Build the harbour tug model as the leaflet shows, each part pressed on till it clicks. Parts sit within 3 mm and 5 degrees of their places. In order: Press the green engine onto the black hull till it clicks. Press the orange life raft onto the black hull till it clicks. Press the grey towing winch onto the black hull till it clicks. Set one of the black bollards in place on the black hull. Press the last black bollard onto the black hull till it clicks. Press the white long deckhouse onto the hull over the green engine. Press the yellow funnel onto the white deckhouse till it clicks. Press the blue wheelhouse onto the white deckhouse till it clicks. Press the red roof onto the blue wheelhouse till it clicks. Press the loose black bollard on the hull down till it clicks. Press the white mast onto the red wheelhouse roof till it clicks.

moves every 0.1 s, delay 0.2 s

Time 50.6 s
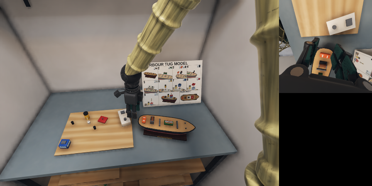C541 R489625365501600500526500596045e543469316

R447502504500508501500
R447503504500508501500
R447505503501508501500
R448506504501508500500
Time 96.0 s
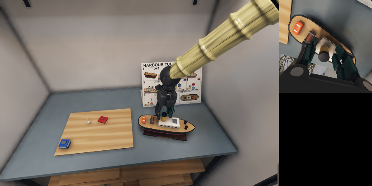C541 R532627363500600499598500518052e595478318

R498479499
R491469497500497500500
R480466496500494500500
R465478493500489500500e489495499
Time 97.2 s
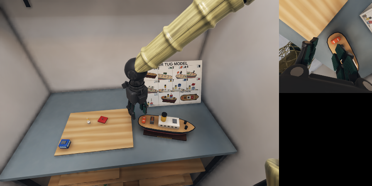C541 R495615356501600501584499554052e575475322

R448511489500484501500e460514518
R448512490500485501500e459515517
R448514489500485501500e458517516
R448514489500484501500e458519515
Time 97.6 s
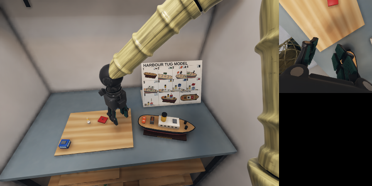C541 R472619351501600500569499573052e557480330

R448514489500484501500e458520513
R448515489500484501500e458522512
R448517489500485501500e458524511
R449518490500485501500e458525510
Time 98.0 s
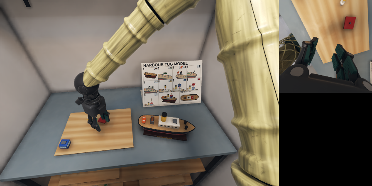C541 R450625347501600500550500587052e539487336

R450517490500485501500e459526508
R450518489500485501500e459527506
R450519489500485501500e459529504
R451519490500485501500e460529503
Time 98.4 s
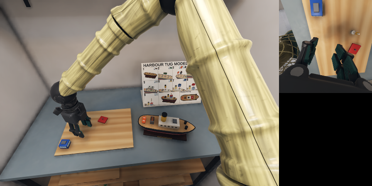C541 R427632342501600500529500596052e520498341

R455519491500486501500e463528501
R466517493500490501500e472523501
R478514495501494501500e481517500
R490508498501497501500
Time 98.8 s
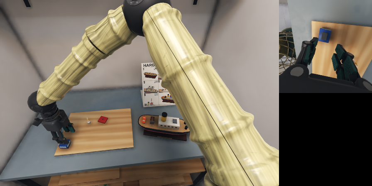C541 R407640338501600499507501600052e503511342

hold
R500500500
R500500500500500500500
hold
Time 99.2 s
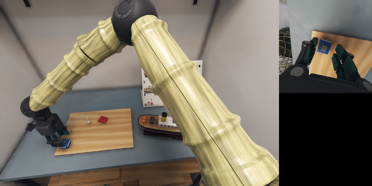C541 R401644337500600500501500600052e498515342

R501501499
R503505498500501500500
R504509498500502500500
R502513498
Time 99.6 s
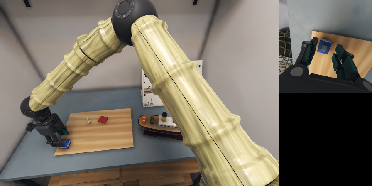C541 R401644337500600500501500600052e498515342

R501515499
R500513500e498511505
R500509500e502512508
R500504500e502507505
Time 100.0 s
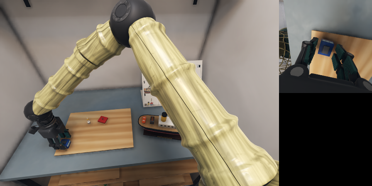C541 R402649336500600500503500600052e496517342

R500501500
hold
hold
R500500500500500500460
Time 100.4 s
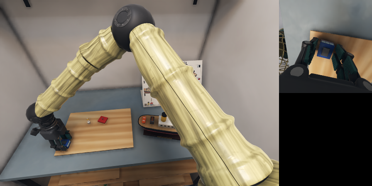C541 R402652336500600500503500600052e497521344

R500500500500500500460
R500500500500500500460
R500500500500500500490
R500500500500500500490
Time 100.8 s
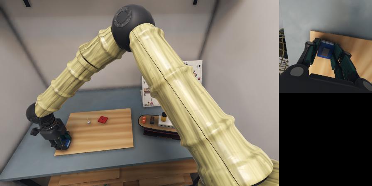C541 R402652336500600500503500600037e497520344

R500500500500500500490
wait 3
Re498497497
Re494490491
hold
R500500499e496495495
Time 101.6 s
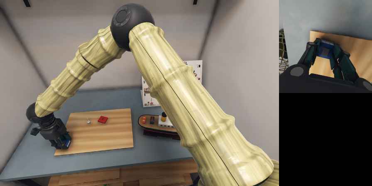C541 R402651336500600500503500600037e496520344

hold
hold
hold
R502490500e510500506
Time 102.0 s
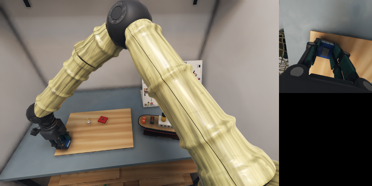C541 R402652336500600500503500600037e494517341

R505479501500502500500e520498510
R519473503500507500500e528486507
R534474505500511500500e534475502
R542476506500514500500e538469499
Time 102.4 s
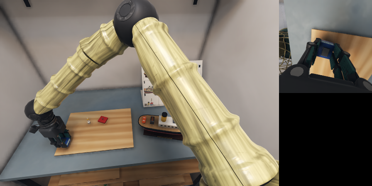C541 R404646336500600500506500600037e499517343

R546478507500516500500e539469497
R549479507499516499500e540470495
R549481507499516499500e536467488
R549481508500517499500
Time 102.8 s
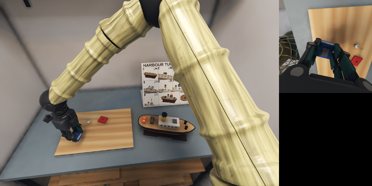C541 R423636339499600501527500596037e514504343

R549481507500517499500
R549481507500516499500
R549482508500516500500e542478488
R550483508499517499500e544480488
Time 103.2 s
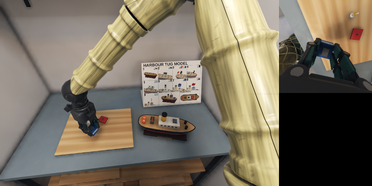C541 R444627342500600500550500587037e531490337

R550484508499517499500e542481485
R550485508500517499500e541482483
R550485507500517499500e541483482
R550485507500517499500e541484480
